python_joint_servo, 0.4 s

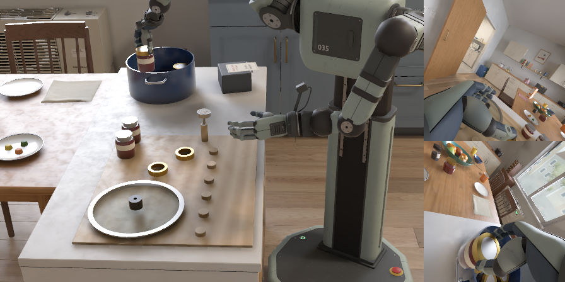R joints 152 30 -72 109 4 -4 38, 163 -684 1024, 1 0 -100, -30 -95 0, 50, tips 14 9 105, 19 71 105, 5 70 106, -8 36 46. L joints 111 7 17 104 -62 23 6, 487 -88 1052, -17 -98 -14, -99 17 -1, 71, tips 13 3 104, 18 -81 105, 3 -81 106, -11 -81 102. Torso joints 773. Base. Camera 1677 671 1792, -71 -51 -49, -56 82 -5
right.servo_j([2.660, 0.518, -1.249, 1.910, 0.076, -0.073, 0.663])
right.gripper.move(0.050)
right.move_thumb(0.014, 0.009, 0.105)
right.move_index(0.019, 0.071, 0.105)
right.move_middle(0.005, 0.070, 0.106)
right.move_ring(-0.008, 0.036, 0.046)
left.servo_j([1.934, 0.124, 0.289, 1.814, -1.080, 0.405, 0.097])
left.gripper.move(0.071)
left.move_thumb(0.013, 0.003, 0.104)
left.move_index(0.018, -0.081, 0.105)
left.move_middle(0.003, -0.081, 0.106)
left.move_ring(-0.011, -0.081, 0.102)
torso.move(0.773)
base.move(0.000, 0.000, 0.000)

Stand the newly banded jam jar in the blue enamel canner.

right.servo_j([2.656, 0.749, -1.439, 1.575, -0.061, -0.193, 0.626])
right.gripper.move(0.034)
right.move_thumb(0.018, 0.049, 0.091)
right.move_index(0.018, 0.050, 0.102)
right.move_middle(0.005, 0.051, 0.101)
left.servo_j([1.933, 0.126, 0.287, 1.812, -1.082, 0.401, 0.099])
left.move_index(0.018, -0.080, 0.105)
